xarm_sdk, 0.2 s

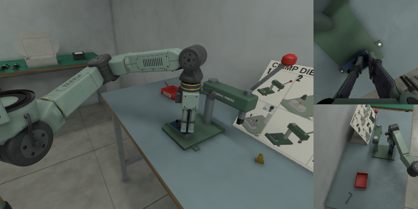R 654 -229 67, 1 0 -100, -82 -57 0, 14. Base. Camera 211 -467 416, 67 58 -47, 65 -76 -1
arm.set_servo_cartesian([653.9, -228.7, 66.8, -179.8, -0.2, -55.4])
arm.set_gripper_position(99)
base.move(0.0, 0.0, 0.0)

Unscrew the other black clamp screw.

arm.set_servo_cartesian([654.5, -229.3, 66.8, -179.7, -0.2, -83.5])
arm.set_gripper_position(43)
base.move(0.1, 0.0, 0.0)
